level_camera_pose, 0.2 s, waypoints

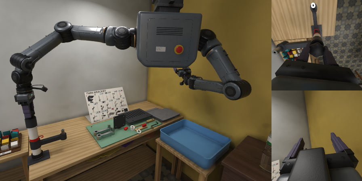R 392 107 1220, -10 -39 92, 99 -6 9, 94. L -584 339 709, 0 100 1, 35 1 -94, 44. Base. Camera 1394, 1 26 97, 100 -2 0
R598527555490461592599494509094 L354585427500600501535501406044 B500500500

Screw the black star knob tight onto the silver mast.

L354584427501600500513500401035
